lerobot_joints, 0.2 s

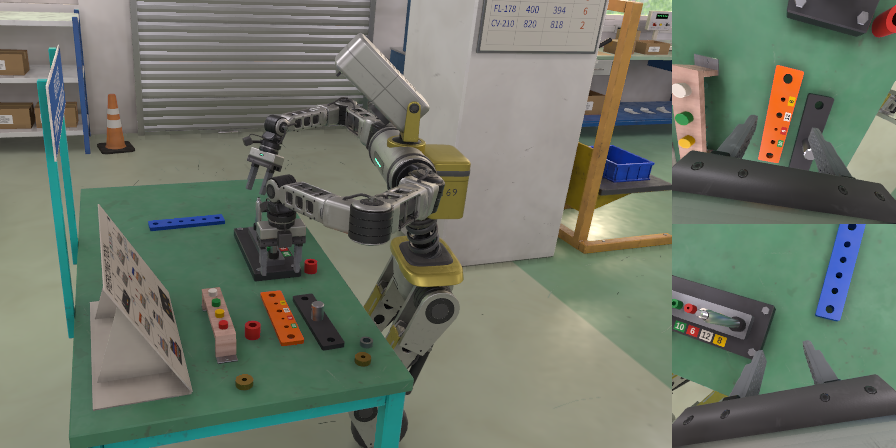R joints 99 80 -100 117 -87 64 -4, 427 -299 129, 31 27 -91, 65 -76 -1, 52. L joints 100 57 -100 118 -86 86 -20, 388 221 117, 0 0 -100, -99 -17 0, 72. Torso joints 416. Base. Camera 505 1632 861, -16 -90 -40, -99 15 6
{"right_j1.pos": 98.9, "right_j2.pos": 80.0, "right_j3.pos": -99.8, "right_j4.pos": 116.8, "right_j5.pos": -86.8, "right_j6.pos": 64.3, "right_j7.pos": -4.4, "right_grip.pos": 47, "left_j1.pos": 99.7, "left_j2.pos": 56.6, "left_j3.pos": -100.2, "left_j4.pos": 117.5, "left_j5.pos": -86.3, "left_j6.pos": 85.8, "left_j7.pos": -20.1, "left_grip.pos": 65, "t1.pos": 415.8, "forward.pos": 0.0, "left.pos": 0.0, "turn_left.pos": 0.0}

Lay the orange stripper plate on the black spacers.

{"right_j1.pos": 96.4, "right_j2.pos": 82.1, "right_j3.pos": -100.2, "right_j4.pos": 111.1, "right_j5.pos": -85.6, "right_j6.pos": 64.8, "right_j7.pos": -12.8, "right_grip.pos": 47, "left_j1.pos": 95.5, "left_j2.pos": 60.3, "left_j3.pos": -102.4, "left_j4.pos": 117.4, "left_j5.pos": -91.1, "left_j6.pos": 82.1, "left_j7.pos": -23.4, "left_grip.pos": 71, "t1.pos": 415.9, "forward.pos": 0.0, "left.pos": 0.0, "turn_left.pos": 0.0}
